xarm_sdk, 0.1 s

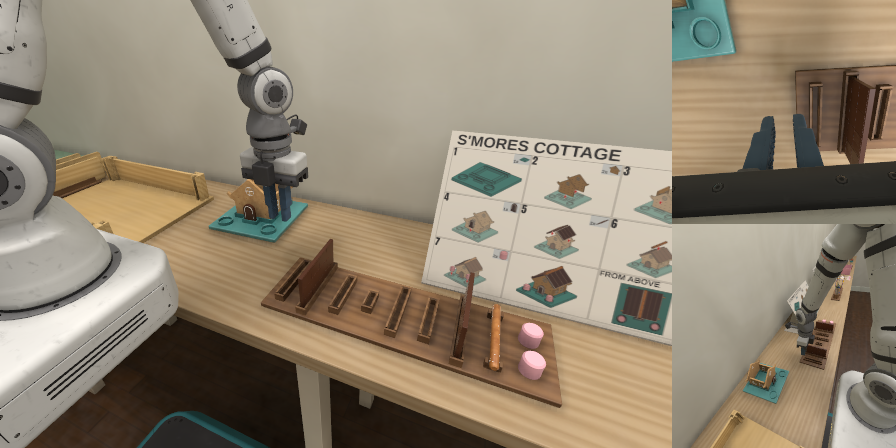R 361 -175 133, 1 1 -100, 3 -100 0, 17. Camera -109 -502 448, 78 35 -52, 40 -92 -1
arm.set_servo_cartesian([360.6, -175.1, 132.6, -179.7, -0.7, 1.5])
arm.set_gripper_position(132)

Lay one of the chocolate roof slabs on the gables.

arm.set_servo_cartesian([338.3, -226.7, 137.9, -180.4, -0.6, 0.6])
